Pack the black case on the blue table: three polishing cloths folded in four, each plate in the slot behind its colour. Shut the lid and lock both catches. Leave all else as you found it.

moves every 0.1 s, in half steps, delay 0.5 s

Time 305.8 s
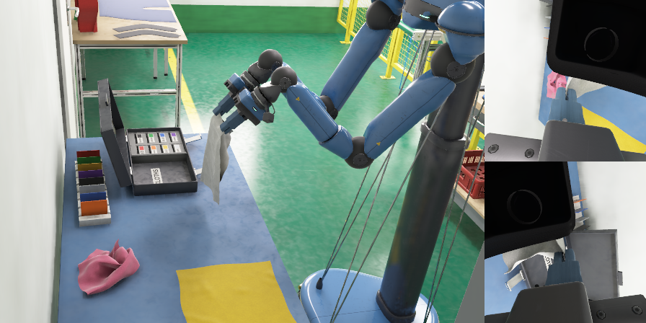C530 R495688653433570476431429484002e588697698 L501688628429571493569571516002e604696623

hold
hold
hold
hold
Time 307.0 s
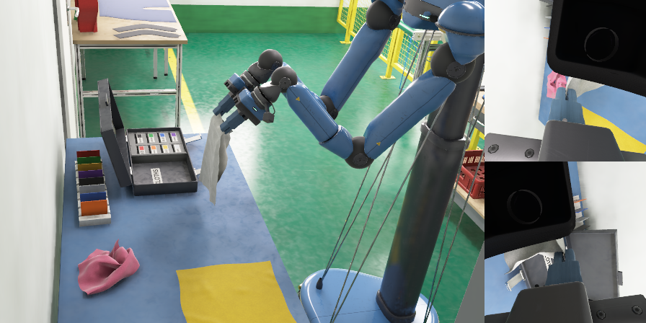C530 R495688653433570476431429484002e588697698 L501688628429570493569571516002e604696623

hold
hold
hold
hold
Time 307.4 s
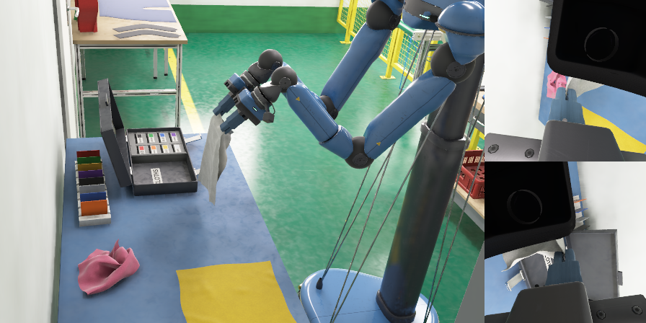C530 R495688653433570476431429484002e588697698 L501688628429570493569571516002e604696623

hold
hold
hold
hold
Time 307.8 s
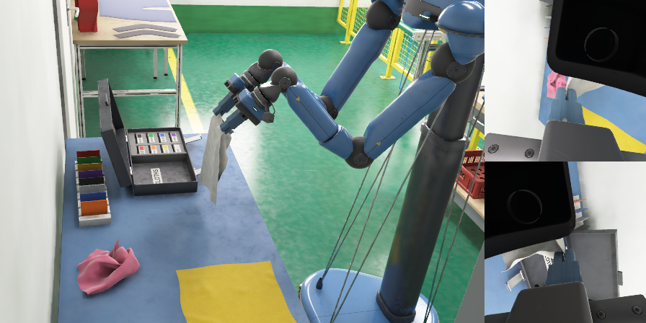C530 R495688653433570476431429484002e588697698 L501688628429570493569571516002e604696623

hold
hold
hold
B505499500
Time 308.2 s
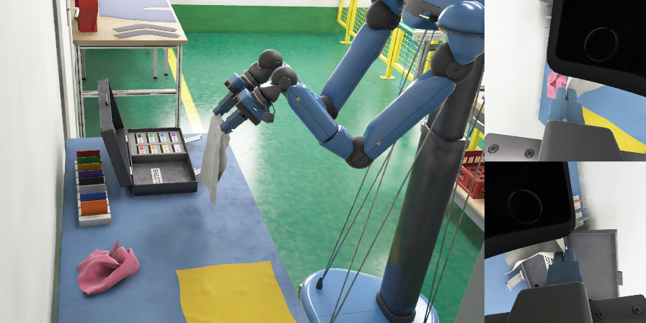C530 R495688653433570476431429484002e588697698 L501688628429570493569571516002e604696623

B512497500
B519495500
B522494500
B521495500
B516496500
B508498500
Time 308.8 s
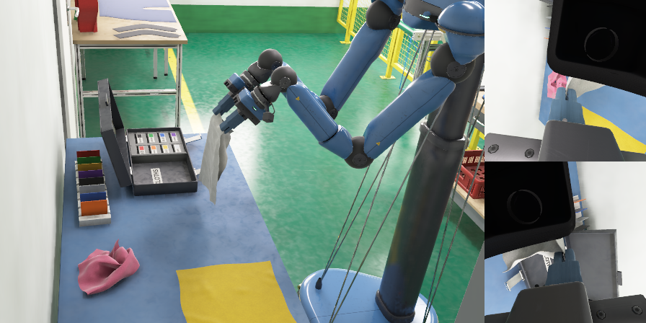C530 R495687653433570476431429484002e587697698 L500687628429570493569571516002e604696623

hold
hold
hold
hold
